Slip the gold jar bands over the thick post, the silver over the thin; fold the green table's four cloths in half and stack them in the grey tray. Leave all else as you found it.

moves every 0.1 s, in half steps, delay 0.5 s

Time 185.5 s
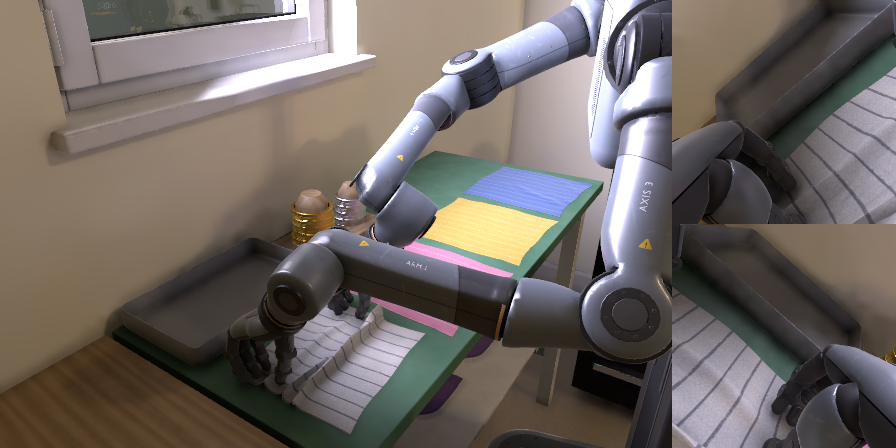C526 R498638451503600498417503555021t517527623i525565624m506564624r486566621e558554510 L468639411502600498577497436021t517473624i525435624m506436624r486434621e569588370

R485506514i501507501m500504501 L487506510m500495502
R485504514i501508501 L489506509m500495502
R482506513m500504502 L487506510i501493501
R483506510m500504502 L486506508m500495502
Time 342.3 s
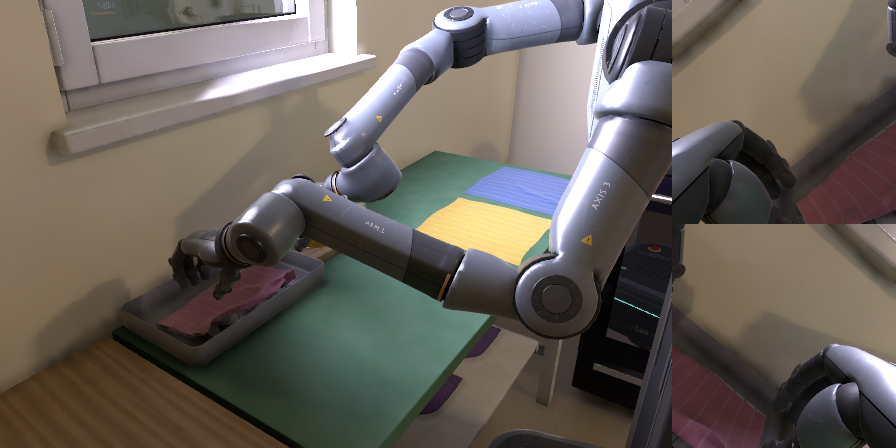C526 R473614474472594519422466553026t517526624i525568624m506568625r486568621e552536516 L444615436474594522572534440027t517475623i525432625m506432624r486432621e557592387

R563474488491500489500 L563470485491500489500
R563478488493500488500 L563478488491500489500
R555482490494500490500i500501500 L555484490494500490500e525504487
R542490491495502491500 L540490492496500493500
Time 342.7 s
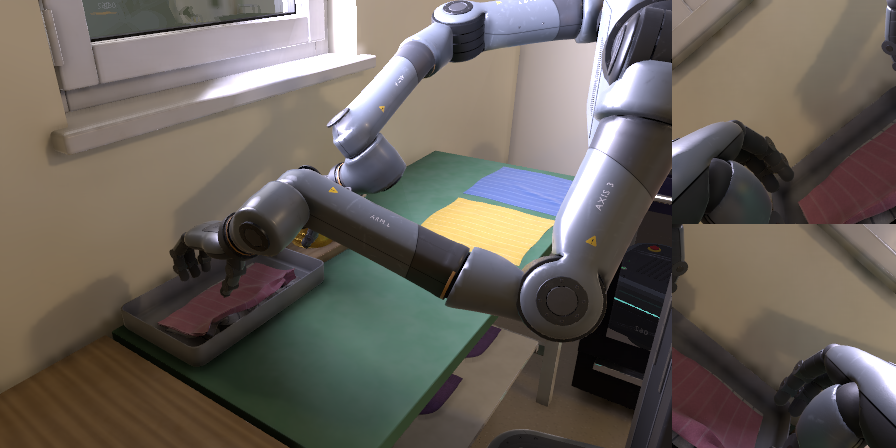C526 R476610472474595518421469553046t517516624i526578625m506579625r485578621e552532518 L447611434476595520573531439047t517485623i526421625m506421624r485421621e558591384

R527494495498502492500 L527492495497500495500
R514496496500500496500 L514496496
hold
hold
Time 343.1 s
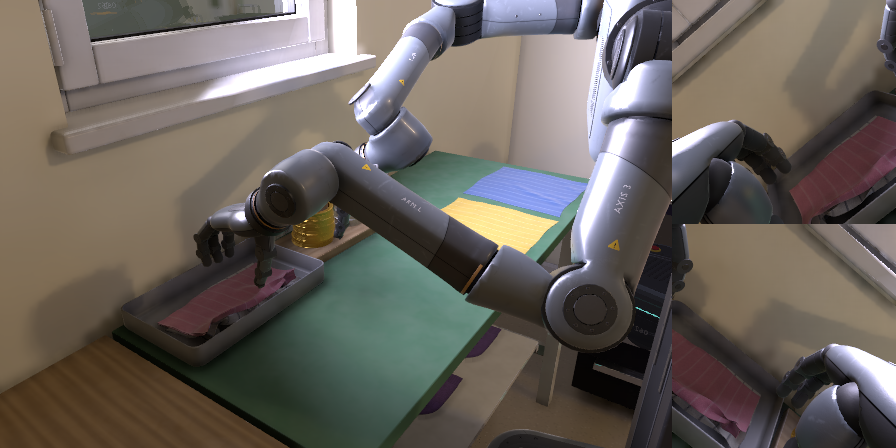C526 R489603469481597512419477554063t517507624i527586625m506587625r484587621e553527524 L460604431483598514574522437063t517494623i527414625m506413624r484413621e564591379

hold
B497500496
B490500483
L503498501 B479501465
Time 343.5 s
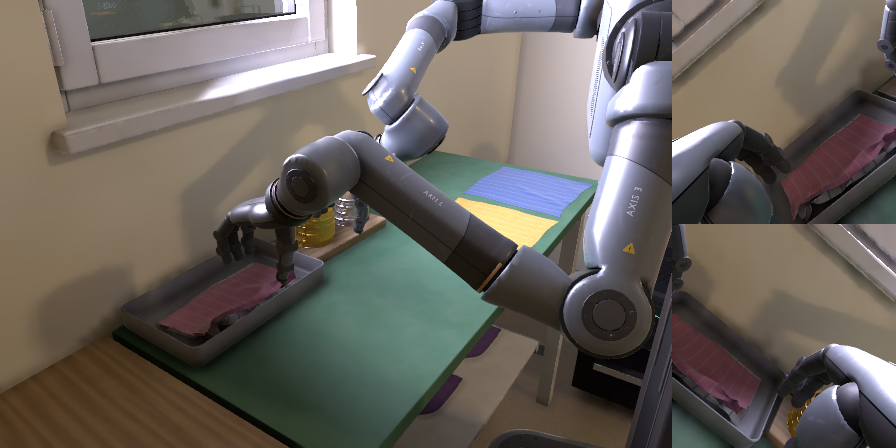C526 R495602468485598510419482555064t517507624i527587625m506587625r484587621e553525527 L467602430486598512575518437064t517494623i527414625m506413624r484413621e567592377

R507496503 L507496503 B470501449
L509494507 B464502441
L505494504498500501500 B462502437
R500500500 L500500500 B463502438
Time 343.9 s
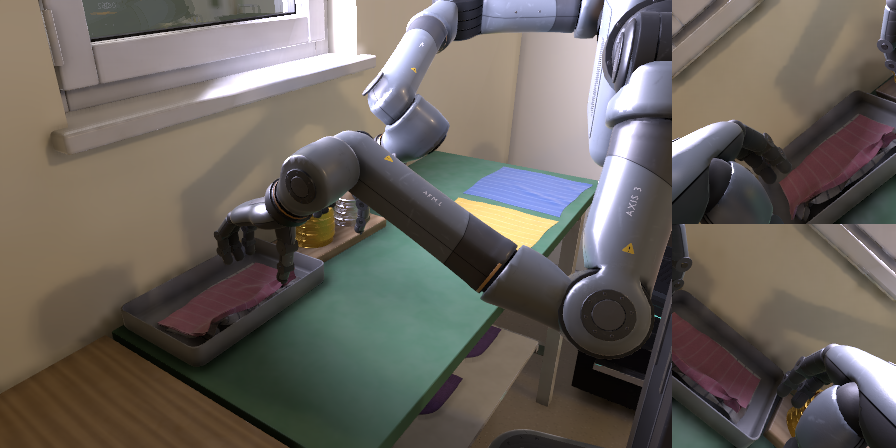C526 R496602469486598510419482556064t517507624i527587625m506587625r484587621e554525526 L467603430487598512575518436064t517494623i527414625m506413624r484413621e567592377

B468502448
B476501462
L496502498 B486501480
R496502500
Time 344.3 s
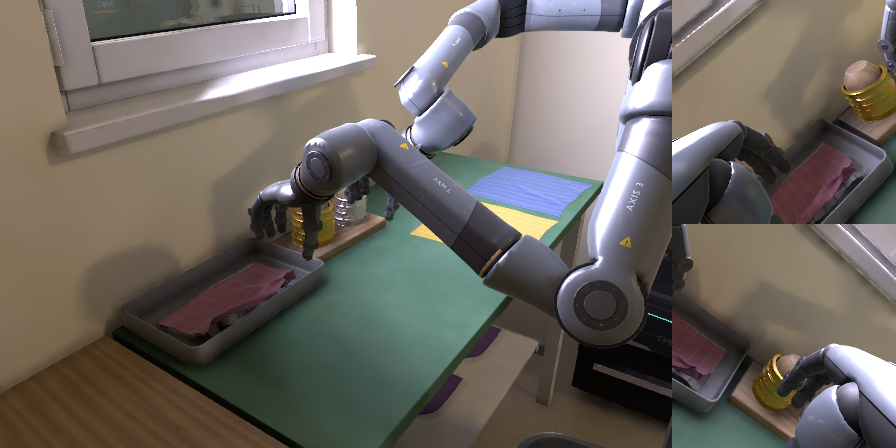C526 R513602483487598512429482568064t517507624i527587625m506587625r484587621e575525531 L478602451489598514564518425064t517494623i527414625m506413624r484413621e568592381

R493504500 L495504499
hold
hold
hold
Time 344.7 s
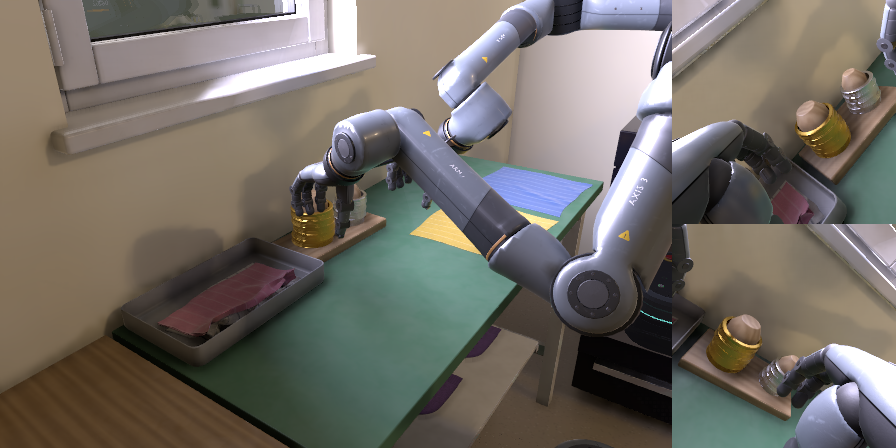C526 R531601494489598514440482578064t517507624i527587625m506587625r484587621e601525532 L491602467491598515552517416064t517494623i527414625m506413624r484413621e569592386

R513500511500498500500 L514498508500498500500 B500500500
R519504524499494498500 L525504515499494498500
R527506537496492498500 L538508524496490498500
R539506546496490498500 L551506535496488498500
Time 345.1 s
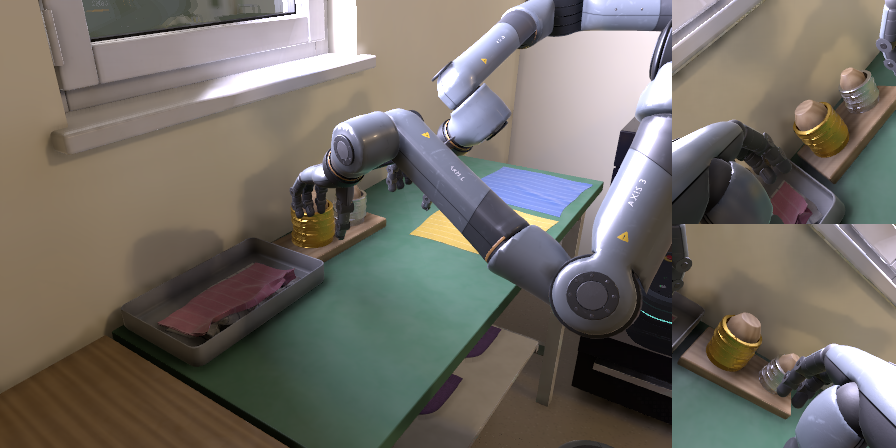C526 R529602494489598514440482578064t517507624i527587625m506587625r484587621e603525531 L490603466491599515552517416064t517494623i527414625m506413624r484413621e570592385

R551508558498488497500 L565506543496486498500
R557510564497486495500 L573508547496486498500
R559510567495484496500 L575510548496484498500
R558510570495484496500 L576512550495482496500
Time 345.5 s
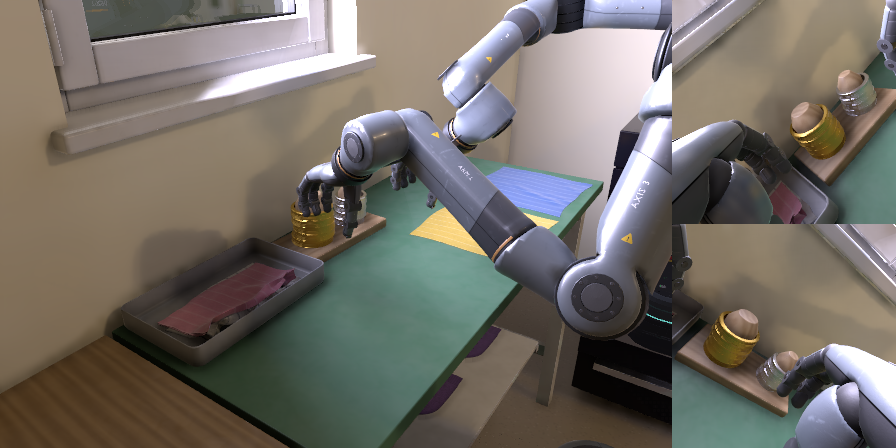C526 R533602497489599513437483576064t517507624i527587625m506587625r484587621e605524534 L494603468491599514555516418064t517494623i527414625m506413624r484413621e571592386

R558510570496484493500 L576512550495484496500
R558510570497484495500 L576510550495484496500
R561514566495486496500 L575514548495484496500
R562518565495488496500 L573518552495486496500e522508536
